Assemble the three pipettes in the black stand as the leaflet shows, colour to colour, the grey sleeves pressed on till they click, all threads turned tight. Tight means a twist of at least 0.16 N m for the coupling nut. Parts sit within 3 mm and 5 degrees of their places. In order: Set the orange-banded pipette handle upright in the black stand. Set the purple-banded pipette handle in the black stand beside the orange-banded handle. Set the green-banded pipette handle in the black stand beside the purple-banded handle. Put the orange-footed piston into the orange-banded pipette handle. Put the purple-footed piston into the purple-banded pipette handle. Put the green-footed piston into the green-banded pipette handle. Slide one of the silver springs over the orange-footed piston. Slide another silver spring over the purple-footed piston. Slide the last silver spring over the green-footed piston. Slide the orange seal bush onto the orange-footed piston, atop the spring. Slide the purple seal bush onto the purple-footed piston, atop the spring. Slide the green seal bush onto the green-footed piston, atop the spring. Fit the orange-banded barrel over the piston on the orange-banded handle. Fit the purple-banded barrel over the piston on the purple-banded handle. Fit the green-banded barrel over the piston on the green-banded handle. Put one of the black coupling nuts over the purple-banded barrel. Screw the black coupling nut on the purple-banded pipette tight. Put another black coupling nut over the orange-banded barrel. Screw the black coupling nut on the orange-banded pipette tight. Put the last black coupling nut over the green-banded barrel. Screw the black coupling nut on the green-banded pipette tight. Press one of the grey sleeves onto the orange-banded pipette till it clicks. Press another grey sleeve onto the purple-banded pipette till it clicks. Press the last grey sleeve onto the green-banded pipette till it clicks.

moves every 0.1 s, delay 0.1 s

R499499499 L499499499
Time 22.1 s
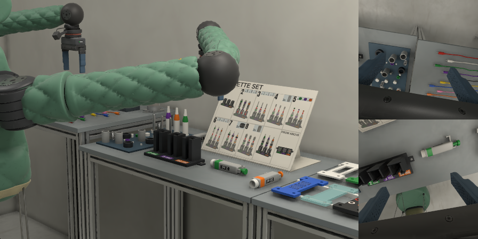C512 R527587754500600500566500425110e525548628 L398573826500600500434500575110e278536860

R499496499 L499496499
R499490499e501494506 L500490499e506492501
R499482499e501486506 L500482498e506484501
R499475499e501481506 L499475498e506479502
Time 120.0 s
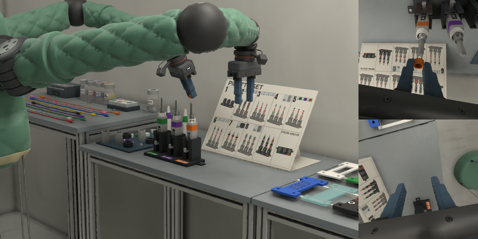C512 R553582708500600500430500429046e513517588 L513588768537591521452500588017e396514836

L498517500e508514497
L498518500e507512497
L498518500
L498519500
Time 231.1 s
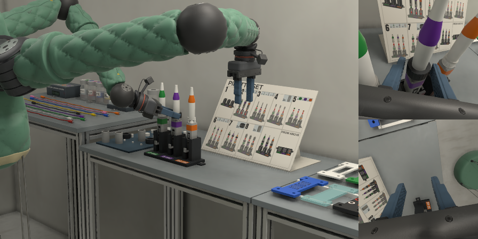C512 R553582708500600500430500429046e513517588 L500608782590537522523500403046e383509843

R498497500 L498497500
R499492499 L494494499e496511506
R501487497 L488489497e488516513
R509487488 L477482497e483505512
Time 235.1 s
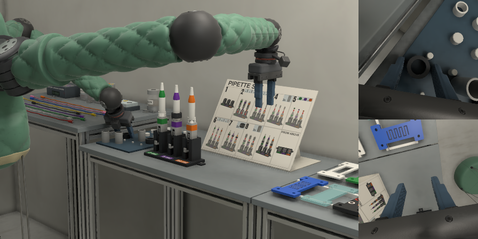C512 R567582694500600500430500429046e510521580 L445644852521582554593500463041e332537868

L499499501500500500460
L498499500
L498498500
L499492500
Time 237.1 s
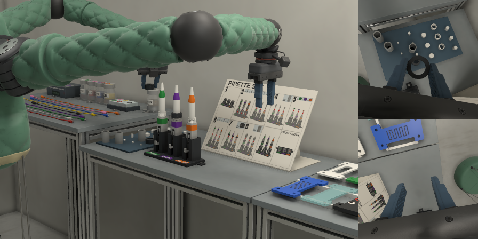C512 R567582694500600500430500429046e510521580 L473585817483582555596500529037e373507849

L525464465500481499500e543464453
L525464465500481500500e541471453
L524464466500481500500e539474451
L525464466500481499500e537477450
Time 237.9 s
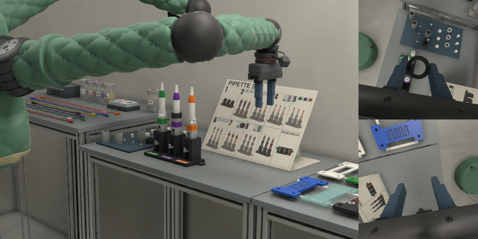C512 R567582694500600500430500429046e510521580 L496555787457582538566500575037e401477810

L525472465500482499500e535513462
L524487467500482500500e537522464
L522505469500483500500e538529468
L515529478500488500500e532535480
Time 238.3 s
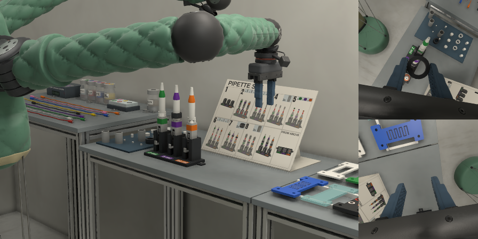C512 R567582694500600500430500429046e510521580 L509548771447582524541500591037e416480792

L507545489500494500500e525537491
L501552497e521536496
L498546500e517532498
L497534500e515527497
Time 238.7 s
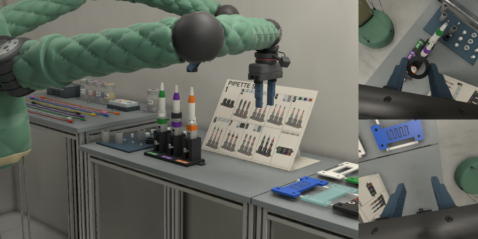C512 R567583694500600500430500429046e510521580 L512566768446581521535500594037e421488792

L497521500500500499500
L498508500
hold
hold
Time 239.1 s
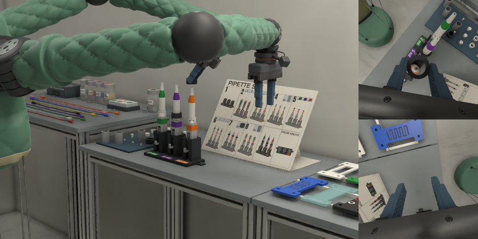C512 R567582694500600500430500429046e510521580 L511574768446582521535499594037e422493793

hold
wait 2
L497499501
hold
hold
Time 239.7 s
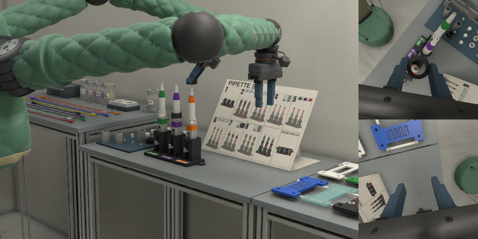C512 R567582694500600500430500429046e510521580 L511574768446582521535500594037e422493793

hold
L498505500
L499512499
L499521500
L499527500e514525494
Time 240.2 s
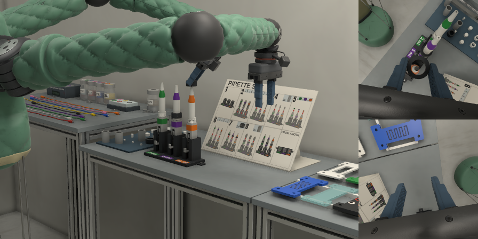C512 R567582694500600500430500429046e510521580 L511578768446582521535500594037e423496794

L498531501e514525493
L498533500e514528494
L498532500e514530495
L498532500e514530494
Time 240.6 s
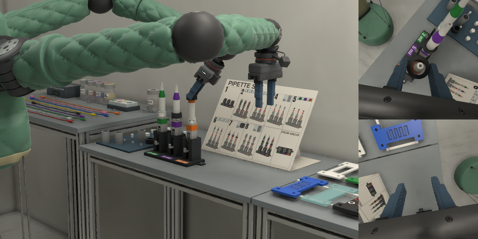C512 R567582694500600500430500429046e510521580 L511592768446582521535500594037e426503794

L498528500e513528494
L498523500e511525494
L498518500e510522493
L498512500
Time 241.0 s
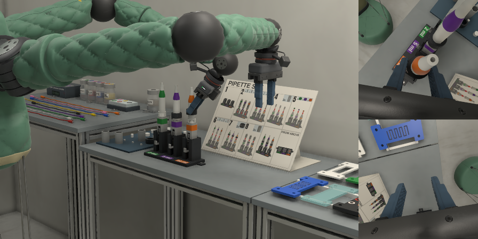C512 R567582694500600500430500429046e510521580 L511603768446582521535500594037e428508795

L498505500
hold
L498500501
hold
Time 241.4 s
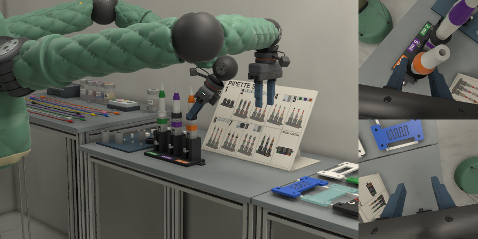C512 R567582694500600500430500429046e510521580 L511606768446582521535500594037e428510794

L498500501500501500500
L498500501500510500500
L498500501500522500500e506502489
L498500502500538500500e504493488
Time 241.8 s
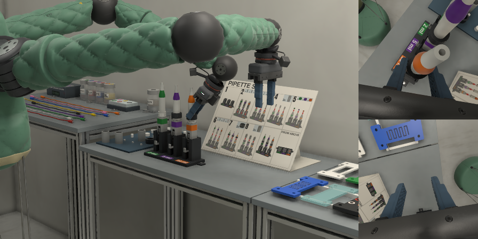C512 R567582694500600500430500429046e510521580 L511606768450582528549500587037e429509793

L499500502500550500500
L499500502500555500500e494497510
L500500502500556500500
L500500502500557500500e485489519
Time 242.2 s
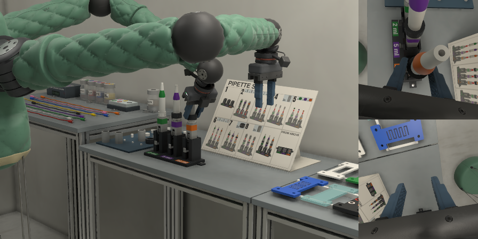C512 R567582694500600501430500429046e510521580 L512606769477582553592500540037e426503795

L500500501500556500500
L500500500500556500500e479487525
L500500500500556501500
L500500499500557501500e472496535
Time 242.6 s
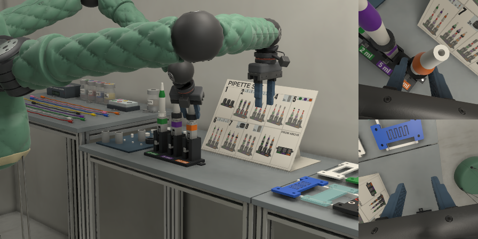C512 R567582694500600500430500429046e510521580 L513606769528582550587499452037e413493809

L499500499500554501500
L498500499500545500500
L498500499500533500510e484507522
L498500499501518501508
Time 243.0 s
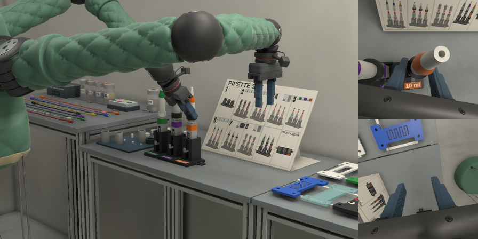C512 R567582694500600500430500429046e510521580 L513606768552581526545499411037e402493821

hold
hold
L498498500500498500500
L498498501500490500500
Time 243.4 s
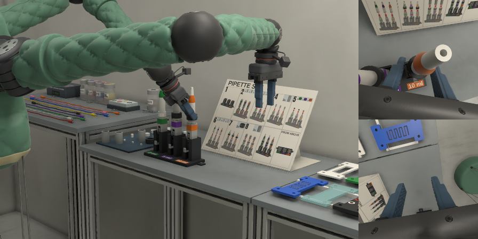C512 R567583694500600500430500429046e510521580 L513607768554582521536500407045e400492823

L498498501500479500500
L498499501500465500500
L498498501500454500500e536510463
L497498501500448500500
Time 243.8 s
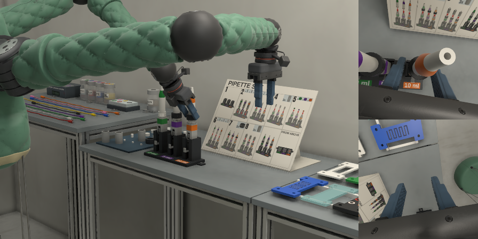C512 R567582694500600500430500429046e510521580 L513607769542582539568500427045e405493817

L497498501500446500500e537518461
L496498502500445500500
L496497501501446500500e532527468
L495498500501447500500e528531474
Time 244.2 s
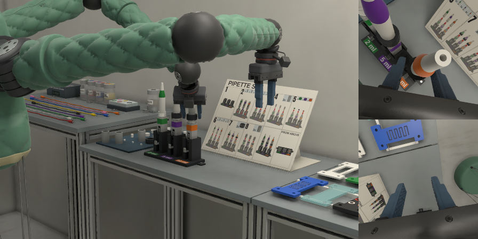C512 R567582694500600500430500429046e510521580 L512607769497582557600500506045e421499801

L496498499500446500500e525535479
L496499499500446500500e521537485
L497498499500448500500e516535490
L497498499501459500500
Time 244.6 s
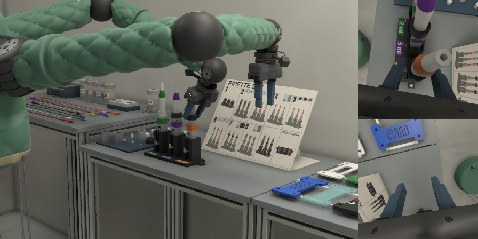C512 R567582694500600500430500429046e510521580 L511606769461582542574500567045e426507797

L497499499501471500486
L498498500500485499500
hold
hold
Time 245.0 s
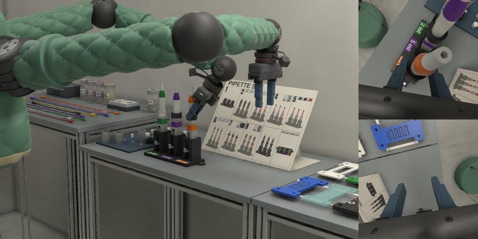C512 R567582694500600500430500429046e510521580 L511606768449582526545500589037e428514798

L498498500500502500500
L499498500500509500500
L499498501500519500500e506499488
L499499501500533500500
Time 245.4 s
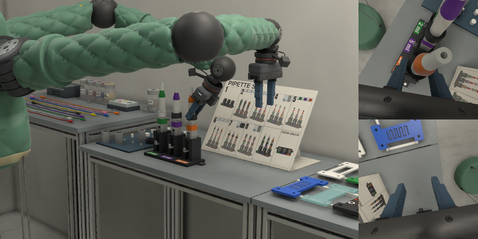C512 R567582694500600500430500429046e510521580 L511606768451582530553500585037e428514798

L499499501500544500500e500488493
L500499501500549500500
L500499501500550500500e492485505
L500499501500551500500
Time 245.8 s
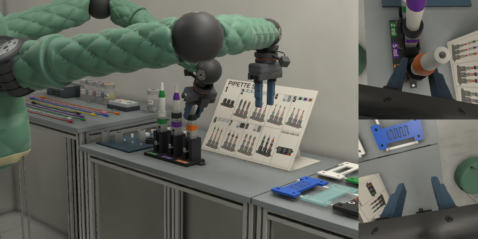C512 R567582694500600500430500429046e510521580 L512606769484582555596500529037e424503798

L500499501500551500500e484484516
L500499501500550501500
L500499500500550501500e479492526
L500499500500550501500
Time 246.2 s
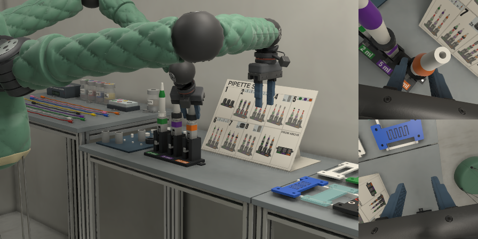C512 R567582694500600500430500429046e510521580 L513606769521582554594500465037e416496805

L499499499500549501500e474500533
L498499499500540500500
L498498500500527500500
L499498500500514501500
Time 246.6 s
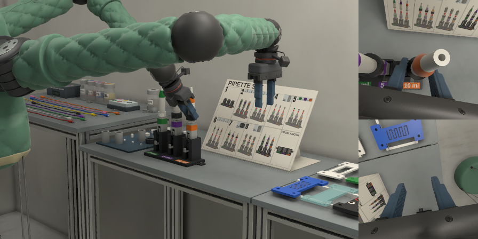C512 R567582694500600500430500429046e510521580 L513606768549581532555500416037e404493818

L499499500
hold
hold
L498498501500500500510
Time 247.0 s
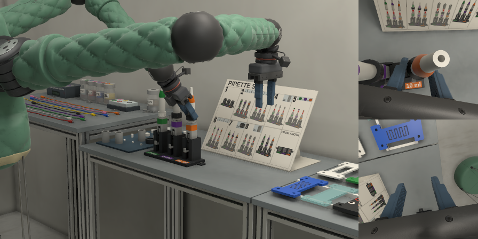C512 R567582694500600500430500429046e510521580 L513606768550582528548500412037e402493821

L498498501500500500508
hold
hold
L498499500500498500500
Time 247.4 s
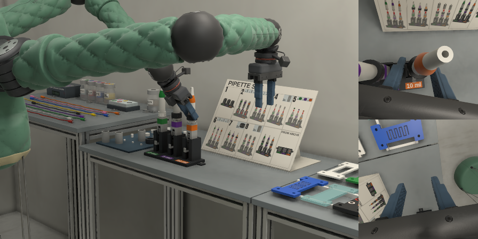C512 R567582694500600500430500429046e510521580 L513606768550582528548500412045e402493821

L498499500500491500500
L498499501500481500500e519505483
L498499501500467500500
L498498501500456500500e535511464
